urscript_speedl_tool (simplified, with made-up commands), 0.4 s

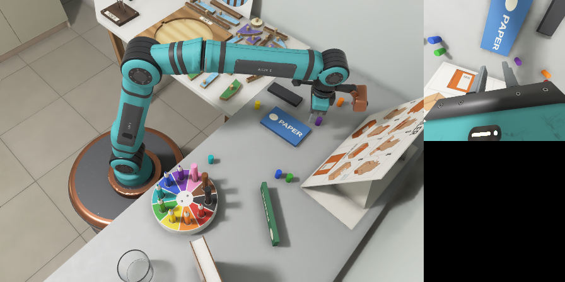R 340 880 674, 0 100 0, 18 0 98, 34. Base. Camera 1027, -1 84 54, 100 1 0

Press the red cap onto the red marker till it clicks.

speedl(in_tool([-0.164, 0.167, 0.051, 0.01, 0.01, -0.24]), a=5)
rq_move(177)
set_base([0.000, 0.000, 0.000])
